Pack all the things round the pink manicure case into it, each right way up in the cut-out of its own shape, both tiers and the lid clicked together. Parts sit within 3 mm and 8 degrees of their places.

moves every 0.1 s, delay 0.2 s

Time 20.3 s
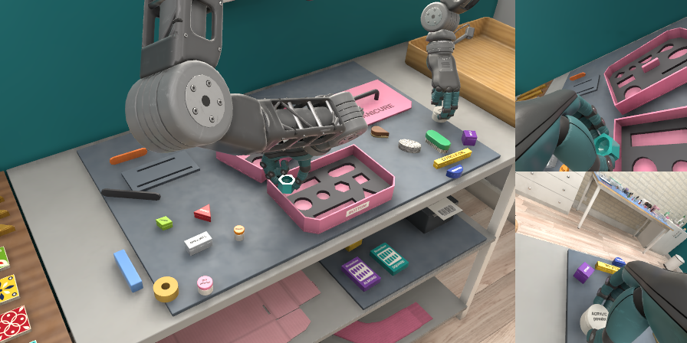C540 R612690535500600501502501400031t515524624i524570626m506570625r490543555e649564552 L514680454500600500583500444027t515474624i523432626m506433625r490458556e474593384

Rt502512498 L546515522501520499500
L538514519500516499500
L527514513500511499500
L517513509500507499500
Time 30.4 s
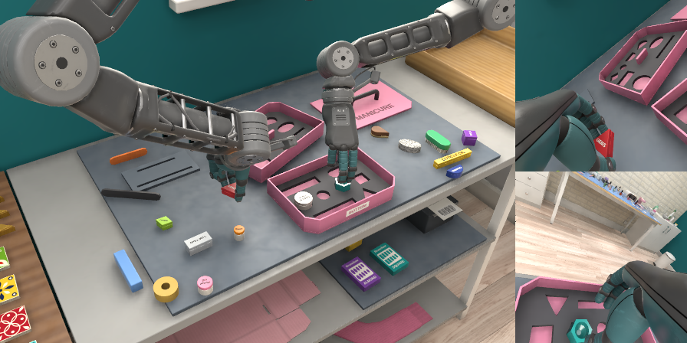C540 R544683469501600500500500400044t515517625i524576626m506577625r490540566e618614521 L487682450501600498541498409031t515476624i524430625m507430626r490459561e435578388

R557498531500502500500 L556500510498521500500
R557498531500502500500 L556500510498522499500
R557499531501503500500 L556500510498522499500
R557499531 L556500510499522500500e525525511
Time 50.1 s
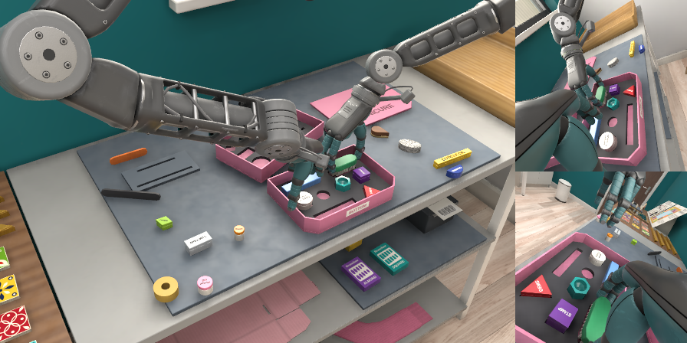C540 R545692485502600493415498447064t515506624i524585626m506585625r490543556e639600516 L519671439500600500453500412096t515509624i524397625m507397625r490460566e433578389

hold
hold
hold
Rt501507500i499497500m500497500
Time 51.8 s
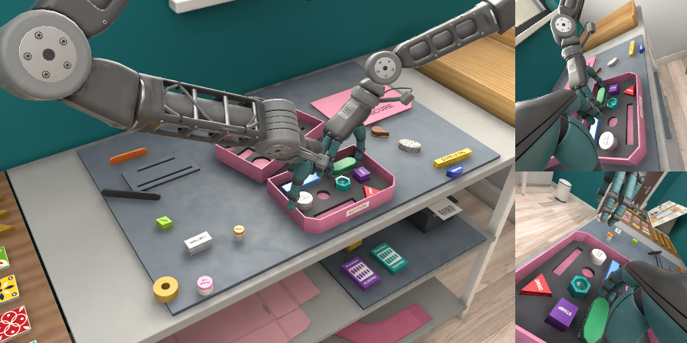C540 R544692485502600493415498447074t515502624i524591626m506591625r490541560e639600516 L519671439500600500453500412096t515509624i524397625m507397625r490460566e433578389

R500489501r500499503
R500494501r500500503
Rr500500502
hold
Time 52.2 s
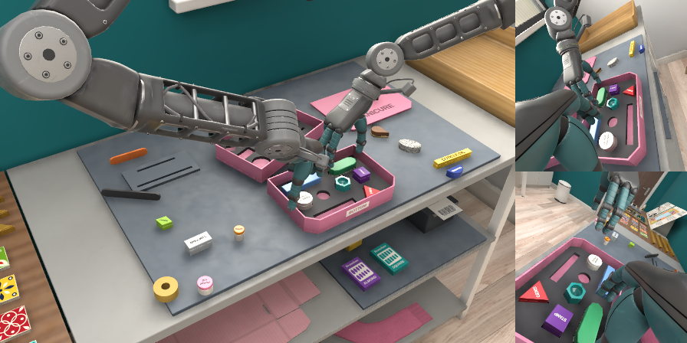C540 R544687485502600493415498447073t515502624i524591626m506591625r490540564e641598517 L519671439500600500453500412096t515509624i524397625m507397625r490460566e433578389

hold
R499500499
L499500499 B501499500
R498500498 L498500498 B501498500
R497500499 L497500499 B500497500
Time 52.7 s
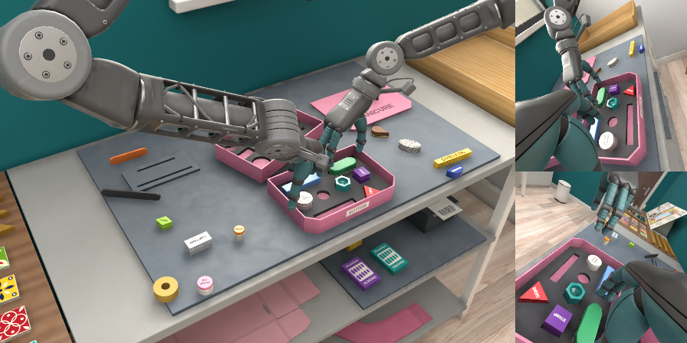C540 R544687485502600493415498447073t515502624i524591626m506591625r490540566e641598517 L519671439500600500453500412096t515509624i524397625m507397625r490460566e433578389

R497500497 L497500498 B499496500
R496500497 L496500497 B500495500
R495500498 L494500497 B500494500
R493500498 L493500497 B500492500
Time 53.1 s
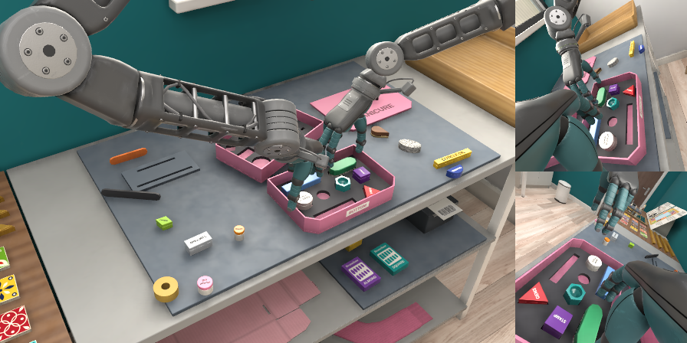C540 R544687485502600493415498447073t515502624i524591626m506591625r490540566e641599516 L519671438500600500453500412096t515509624i524397625m507397625r490460566e433577390

R493500494 L493500494 B500491500
R492500494 L493500495 B500491500
R491500495 L491500495 B500490500
R490500494 L490500494 B500489500
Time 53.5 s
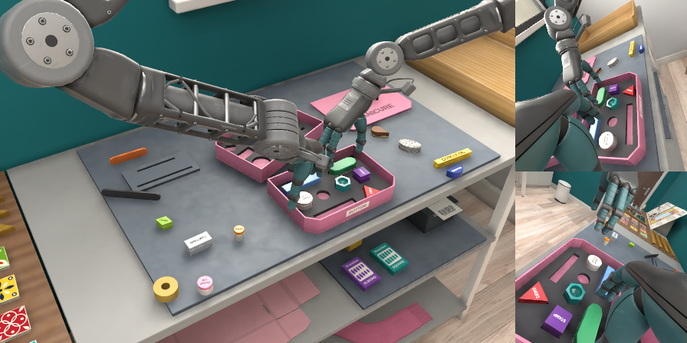C540 R544687485502600493415498447073t515502624i524591626m506591625r490540566e642601516 L519671438500600500453500412096t515509624i524397625m507397625r490460566e434575392

R490500494 L490500494 B500488500
R490500493 L490500493 B500487500
R489500492 L488500492 B501486500
R488500493 L488500492 B501486500
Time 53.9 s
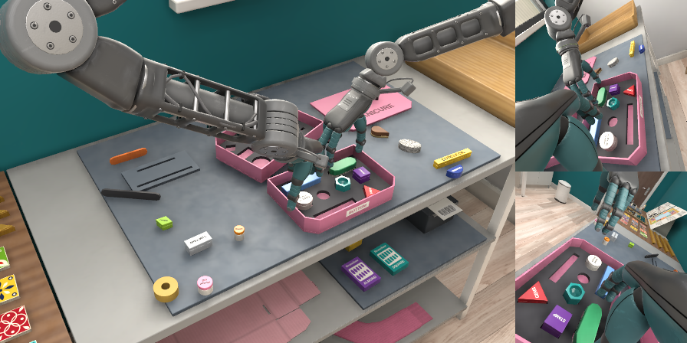C540 R544687485502600493415498447073t515502624i524591626m506591625r490540566e643603516 L519671438500600500453500412096t515509624i524397625m507397625r490460566e434572395

R487499494e490507487 L487500493 B500485500
R486499491 L487500491 B499485500
R487500490 L487500491 B500484500
R486500492 L486500492 B501483500
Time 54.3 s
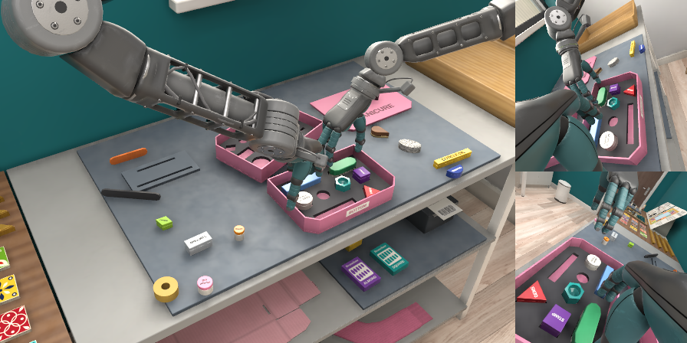C540 R544687485502600493415498447073t515502624i524591626m506591625r490540566e644606515 L518670438500600500453500412096t515509624i524397625m507397625r490460566e436568399

R485500493 L484501492 B500483500
R486500491 L485501491 B500483500
R486500488 L485500489 B500482500
R483499492 L484499492 B500482500
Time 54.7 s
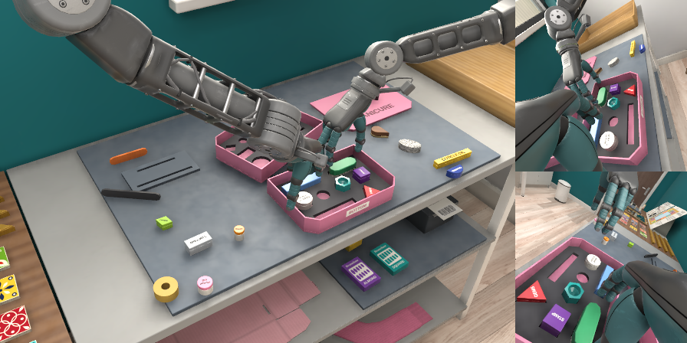C540 R544687485503600493415499447073t515502624i524591626m506591625r490540566e645609514 L519671439500600500453500412096t515509624i524397625m507397625r490460566e438564404

R485499491 L485500491 B500482500
R485500490 L485500490 B501482500
R484500491 L484500490 B500482500
R484500492 L485500491 B500482500
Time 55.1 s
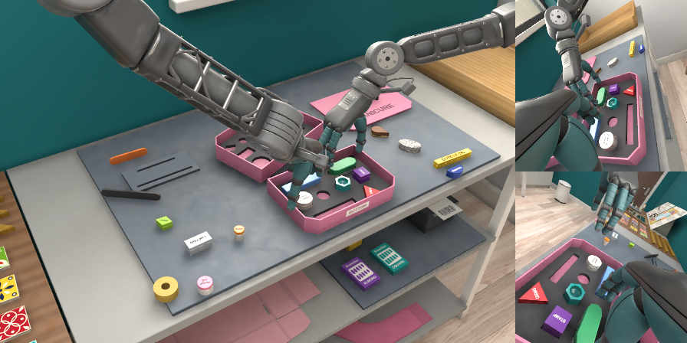C540 R544687485503600493415499447073t515502624i524591626m506591625r490540566e646611514 L519670438500600500453500412096t515509624i524397625m507397625r490460566e441560410

R485500489 L485500489 B500481500
R484499490 L484500491 B500481500
R485499491 L485500491 B500482500
R486500490 L486500490 B501483500
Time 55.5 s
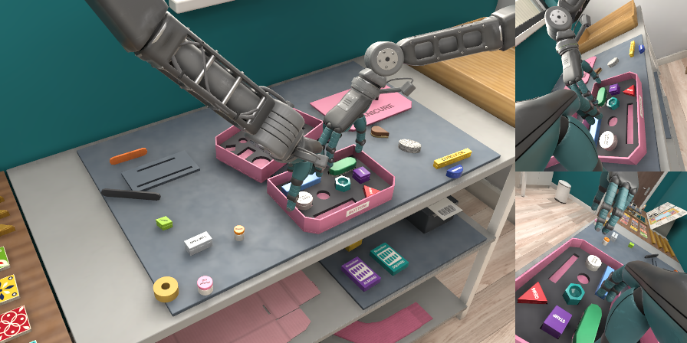C540 R544687485502600493415498447073t515502624i524591626m506591625r490540566e647614515 L518670439500600500453500412096t515509624i524397625m507397625r490460566e444557416

R485500491 L484500491 B500483499
R485500492 L485500492 B500483499
R487500491 L487500491 B500484500
R486500492 L486500492 B500484501
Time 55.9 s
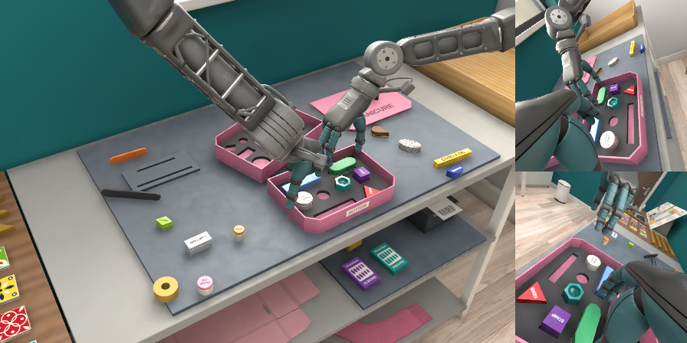C540 R544687485503600493415499447073t515502624i524591626m506591625r490540566e647615515 L518670439500600500453500412096t515509624i524397625m507397625r490460566e448553422

R486499492 L487500492 B500485500
R489500492 L489500492 B501485500
R488500494 L488500493 B500486500
R489500494 L488500493 B500487500
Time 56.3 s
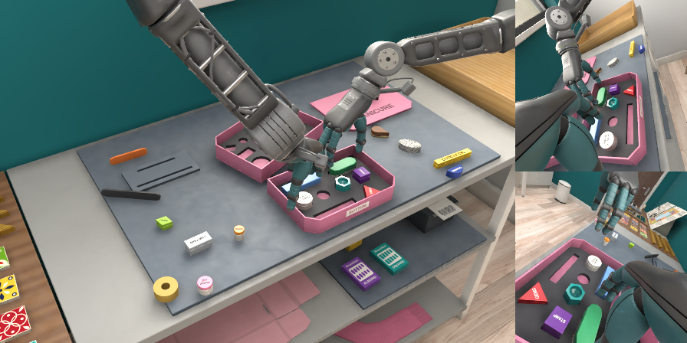C540 R544687485503600493415499447073t515502624i524591626m506591625r490540566e648616516 L519670439500600500453500412096t515509624i524397625m507397625r490460566e452551427

R490499492 L490500492 B500488500
R490500494e491499492 L490500494 B500488500
R490500495 L491500495 B500489500
R493500494 L492500495 B500490500
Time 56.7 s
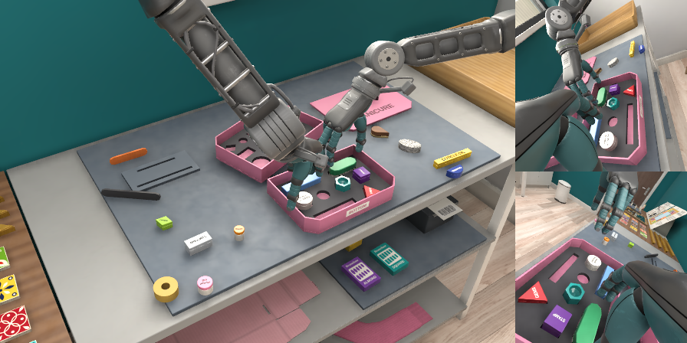C540 R544687485503600493415499447073t515502624i524591626m506591625r490540566e648617517 L519670439500600500453500412096t515509624i524397625m507397625r490460566e456549431

R492500496 L492500496 B500491500
R493499496 L493500496 B500492500
R494500497 L495500496 B500493500
R495500497 L495500497 B500495500
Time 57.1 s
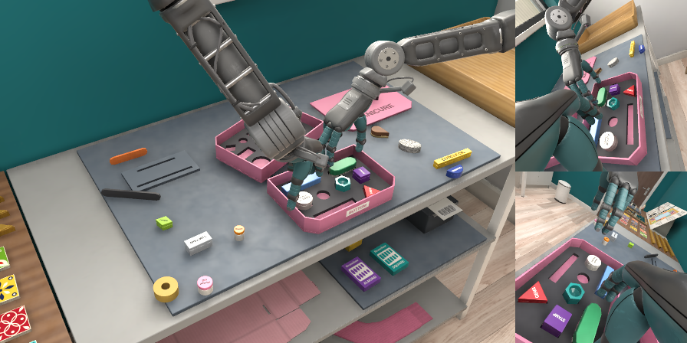C540 R544687485503600493415498447073t515502624i524591626m506591625r490540566e648617516 L519670439500600500453500412096t515509624i524397625m507397625r490460566e459548434

R496500497 L496500497 B500496500
R497500498 L496500498 B500496500
R498500498
L499500499
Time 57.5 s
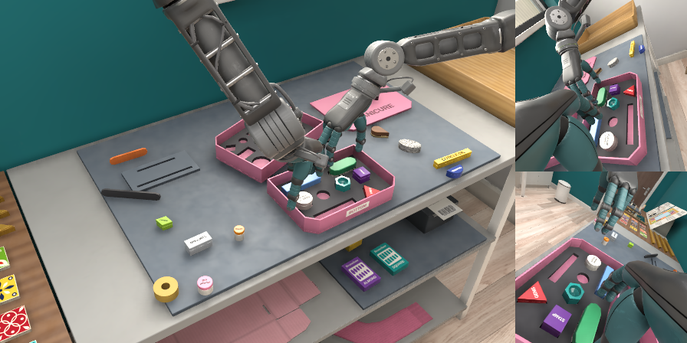C540 R544687485503600493415498447073t515502624i524591626m506591625r490540566e648617517 L519670439500600500453500412096t515509624i524397625m507397625r490460566e461548436

hold
L499500499
hold
hold
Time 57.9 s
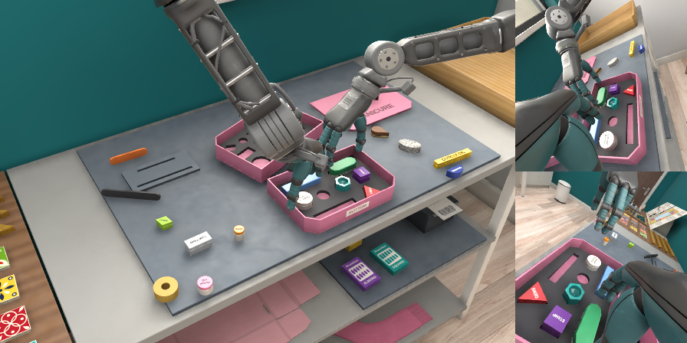C540 R544687485503600493415498447073t515502624i524591626m506591625r490540566e648617517 L519670438500600500453500412096t515509624i524397625m507397625r490460566e461547436

hold
R500487503501500500500 L513497508500496500500t500496501i500503501m499503500
R500475508 L528494517500492500500t500486501i500513501m499512500
R502468521502500501500 L544497526500489500500i500513500
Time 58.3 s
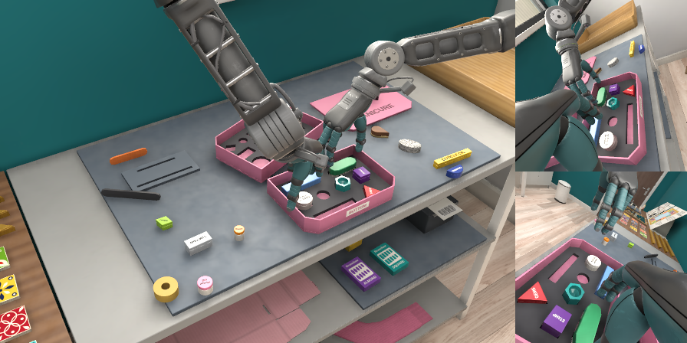C540 R544687485503600493415499447073t515502624i524591626m506591625r490540566e648617517 L519671439500600500453500412096t515509624i524397625m507397625r490460566e461547436

R504470534503500501500 L552503531500486500500t500490500i500509499m500512500
R505475544504500501500 L557507534500484500500t500491499i500508499m500512500
R505483546504500501500 L557508534500483500500t500490500i500512500m500512500
R503493538503500501500 L556508534500483500500t500489500i500513500m500512500
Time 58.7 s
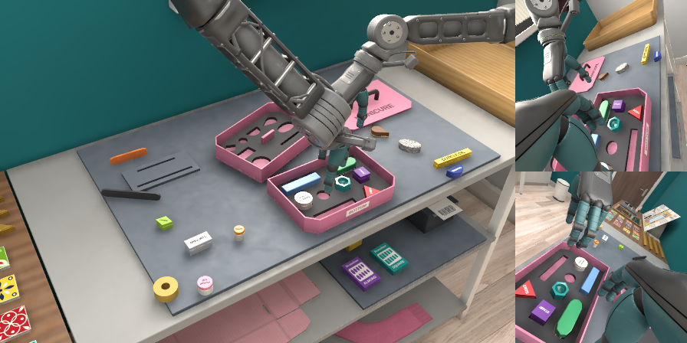C540 R545674495501600496415499447073t515503624i524591626m506591625r490540566e652617519 L537670450500600500469500405068t515495625i524411625m506411625r490460566e466554431

R502500527 L556507535500482500500t500489500i500512500m500512500
R501503514501500500500 L556507534500482500500t500491500i500511500m500511500
L555508533500482500500t500491500i500505500m500505500
L555508533500482500500t500497500i500504500m500503500
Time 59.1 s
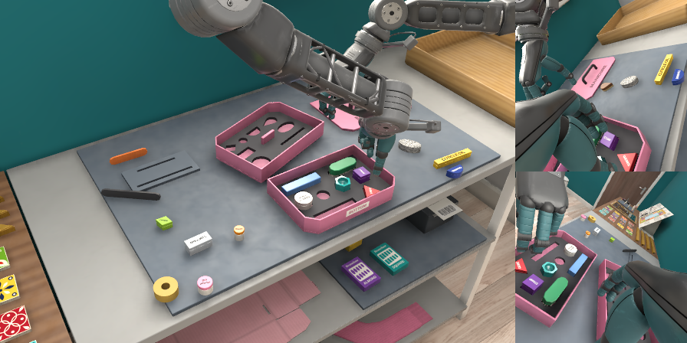C540 R546671509500600500415500447073t515503624i524591626m506591625r490540566e654618527 L560673464500600500494500400040t515482625i524427625m506427626r490460566e483572421

L556508534500482500500t500496500
L556507534500482500500t500497499i500503500m500503499
L556507534500483500500t500499500i500501500m500501500
L556508533500484499500t500499500
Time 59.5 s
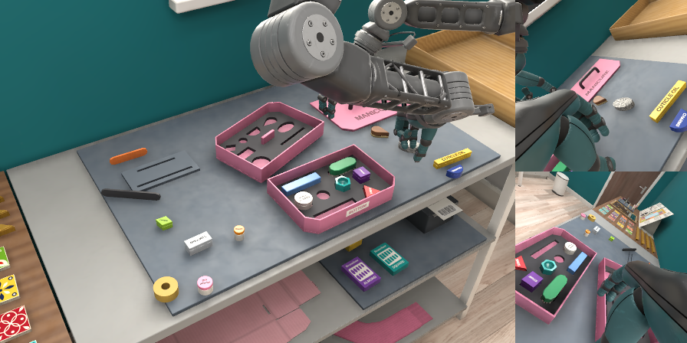C540 R546672510500600500415500447073t515503624i524591626m506591625r490540566e654619527 L582677477500600499520500402029t515475625i524432625m506432626r490460566e510588416

L554510533501486499500i500499500
L543512527501488500500e553517526
R500500500 L530513520500491500500
L515509510
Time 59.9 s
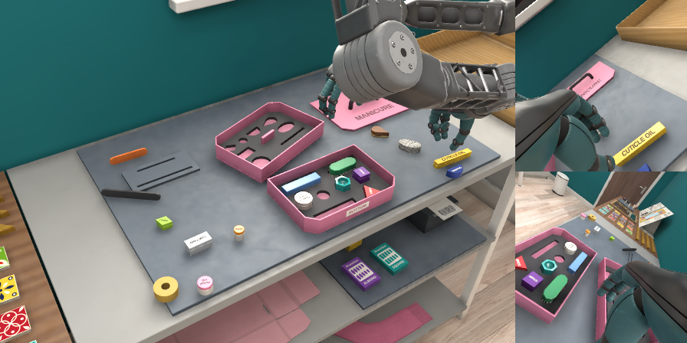C540 R546672510500600500415500447073t515503624i524591626m506591625r490540566e654619527 L604681490500600500541500409027t515474625i524433625m506432626r490460566e540597422

hold
hold
hold
L500513500
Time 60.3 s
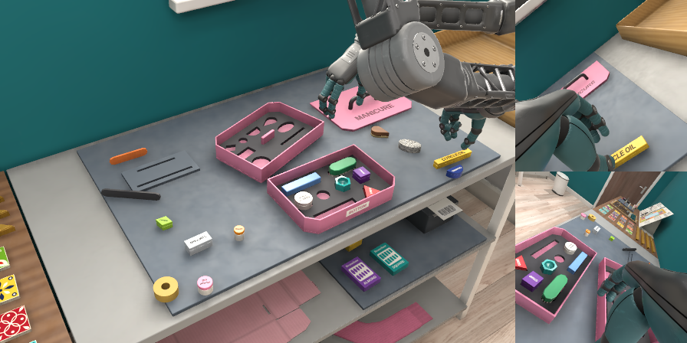C540 R546672510500600500415500447073t515503624i524591626m506591625r490540566e654619527 L610684494500600500546500411027t515474625i524432625m506432626r490460566e550601429

L500525500500500499500
L500528500
L500523500
L500514500
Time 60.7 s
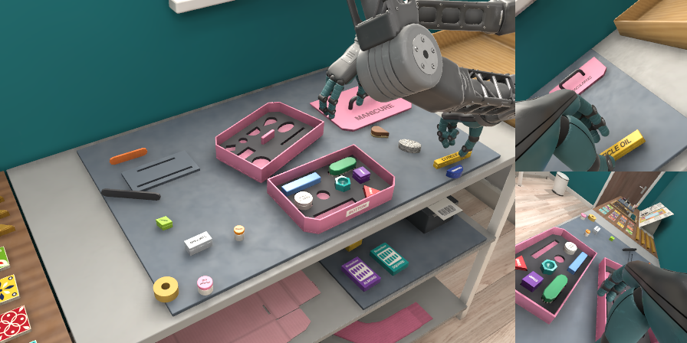C540 R546672510500600500415500447073t515503624i524591626m506591625r490540566e654619527 L610691494500600500546500411027t515474625i524432625m506432626r490460566e550602431

hold
R500500500
L500500499
Lt500493500i500506500m500506500
